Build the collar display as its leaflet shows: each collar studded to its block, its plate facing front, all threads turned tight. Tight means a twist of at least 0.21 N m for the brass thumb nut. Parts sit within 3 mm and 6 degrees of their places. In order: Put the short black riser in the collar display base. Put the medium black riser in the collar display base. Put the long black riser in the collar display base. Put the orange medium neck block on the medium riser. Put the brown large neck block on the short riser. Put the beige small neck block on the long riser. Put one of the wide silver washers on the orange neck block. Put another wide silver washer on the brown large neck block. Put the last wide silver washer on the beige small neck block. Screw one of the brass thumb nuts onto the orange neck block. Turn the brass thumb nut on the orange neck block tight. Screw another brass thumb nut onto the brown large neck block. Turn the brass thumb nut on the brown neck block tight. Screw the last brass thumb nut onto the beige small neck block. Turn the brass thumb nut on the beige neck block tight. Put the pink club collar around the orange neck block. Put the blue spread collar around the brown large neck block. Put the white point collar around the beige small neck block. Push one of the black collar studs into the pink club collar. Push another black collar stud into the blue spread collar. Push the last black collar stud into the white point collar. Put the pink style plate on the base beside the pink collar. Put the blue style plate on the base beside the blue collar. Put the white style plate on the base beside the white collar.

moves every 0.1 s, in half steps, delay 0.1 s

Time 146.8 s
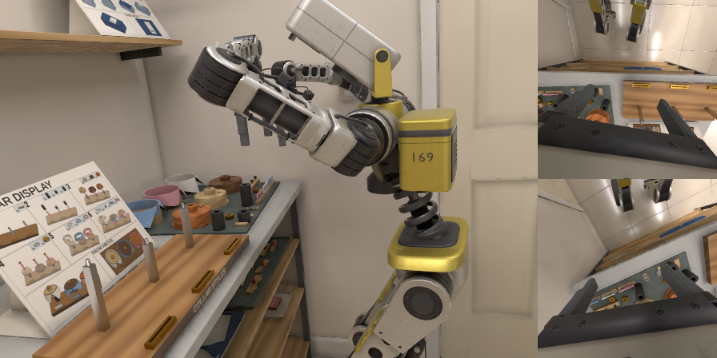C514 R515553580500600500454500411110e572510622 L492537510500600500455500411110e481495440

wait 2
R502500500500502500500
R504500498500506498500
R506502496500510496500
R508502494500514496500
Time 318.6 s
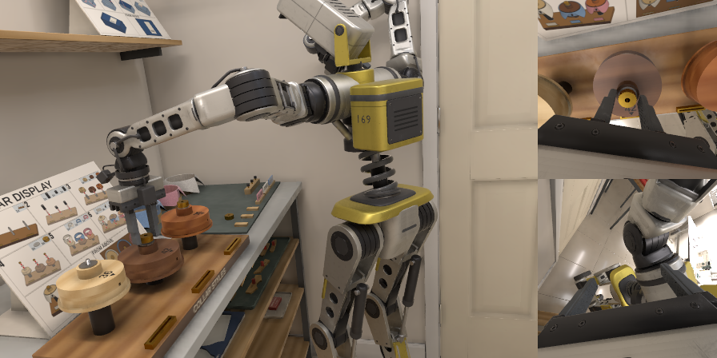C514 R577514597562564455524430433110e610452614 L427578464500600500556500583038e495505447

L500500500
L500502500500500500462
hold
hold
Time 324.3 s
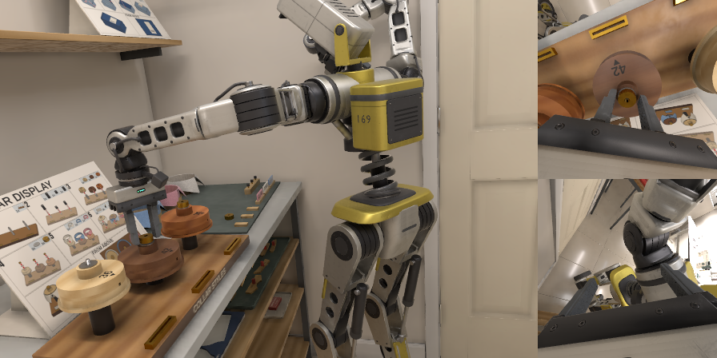C514 R577514597561564455524430433110e610452614 L427578464500600500433500426038e496512446

L500500500500388500500
L500500500500390500500
L500500500500390500500e500498500
L500500500500390500500
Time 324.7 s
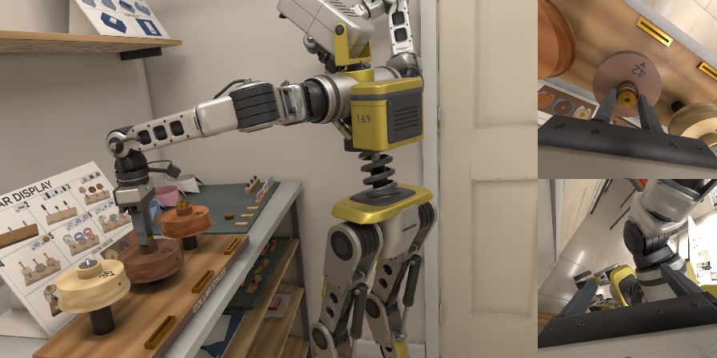C514 R577514597561564455524430433110e610452614 L427578464500600500511500401038e496511446

L500500500500390500500
L500500500500390500500
L500500502500390500500e500500500
L500500500500390500500
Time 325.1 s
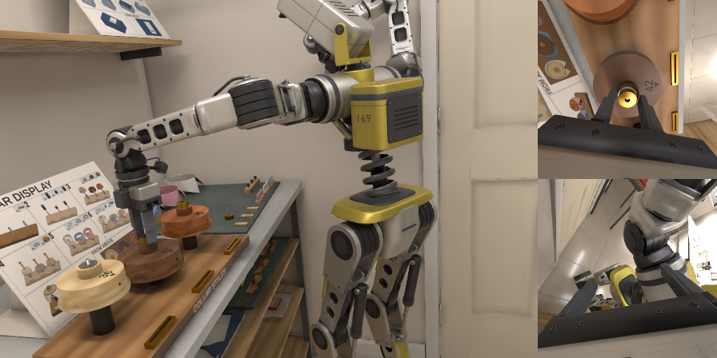C514 R577514597562564455524430433110e610452614 L427578464500600500581500442038e495509446

L500500500500390500500
L500500500500390500500
L500500500500390500500e502496500
L500500500500390500500
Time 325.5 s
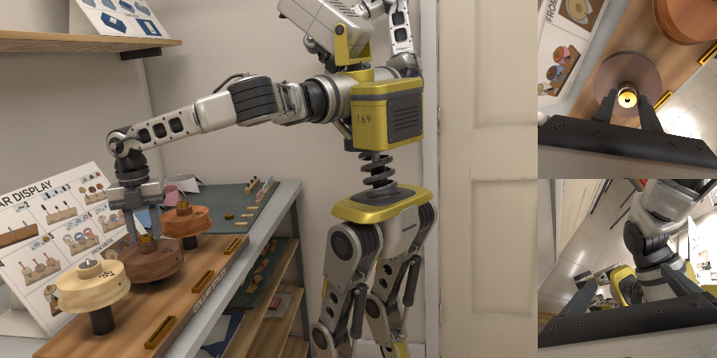C514 R577514597562564455524430433110e610452614 L427578464500600500598500521038e495508446

L500500500500390500500
L500500500500398500500
L500500500498436500500
L500500500
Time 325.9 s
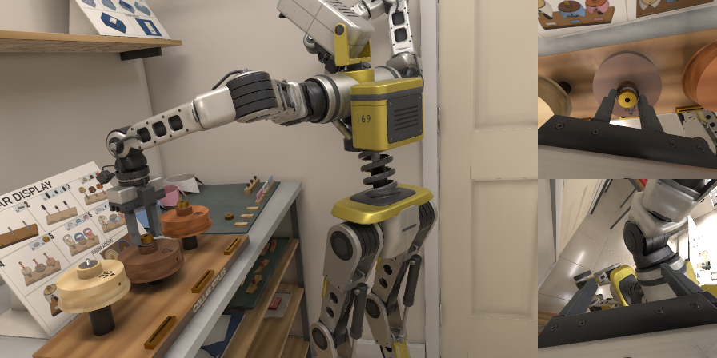C514 R577514597561564455524430433110e610452614 L427578464500600500555500583038e495506447

L500500500500498500500
L500500500500500500462
hold
hold
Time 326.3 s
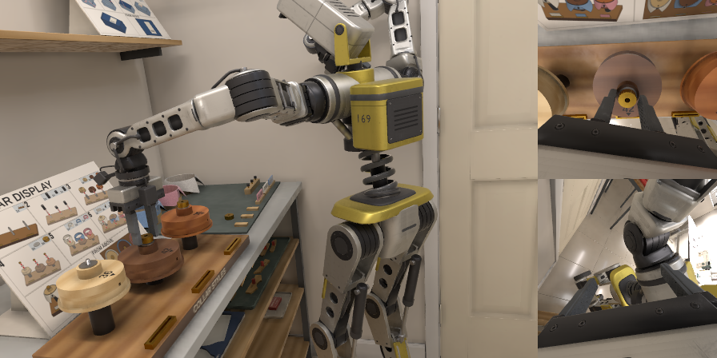C514 R577514597561564455524430433110e610452614 L427578464500600500552500586028e495506447

hold
L500500500500508500500
L500500500500546500500e502510498
L500500500500588500500
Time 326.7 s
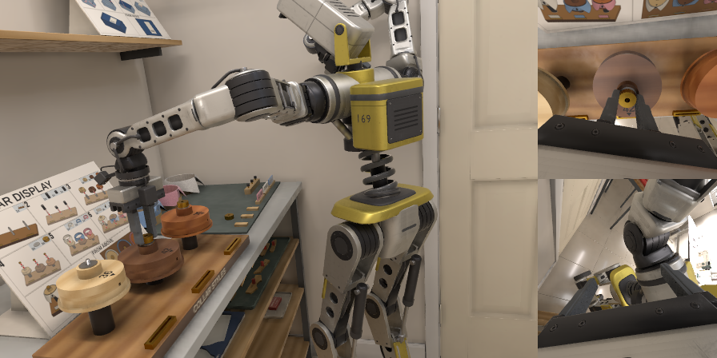C514 R577514597561564455524430433110e610452614 L427578464500600500558500582028e495506447

L500500500500606500500
L500500500500610500500
L500500500500610500500e500514498
L500500500500610500500
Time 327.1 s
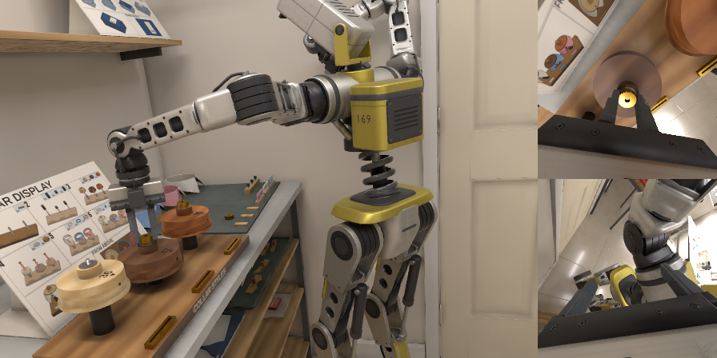C514 R577514597561564455524430433110e610452614 L427578464500600500599500516028e495507446

L500500500500610500500
L500500500500610500500
L500500500500610500500e502514498
L500500500500610500500
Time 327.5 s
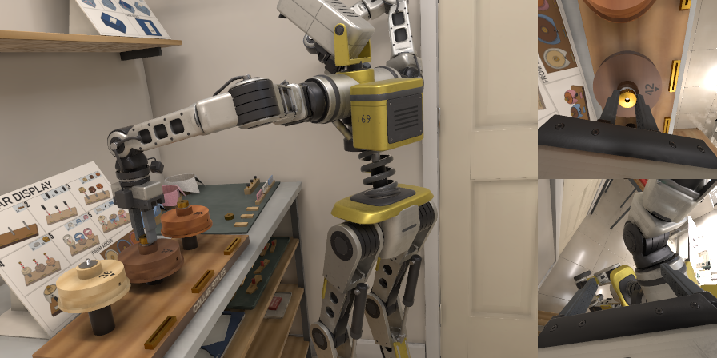C514 R577514597561564455524430433110e610452614 L427578464500600500578500438028e496509446

L500500500500610500500
L500500500500612500500
L500500500500612500500
L500500500500610500500e498508500
